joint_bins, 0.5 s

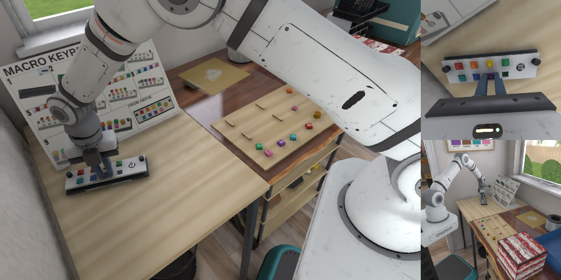R joints -12 54 82 0 44 56, 678 128 40, 1 0 -100, -71 -71 -1, 15. Torso joints 483. Base. Camera 202 366 577, 37 -61 -70, -87 -49 -4

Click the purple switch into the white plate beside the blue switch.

128 131 126 128 127 128 1 127 128 128 128
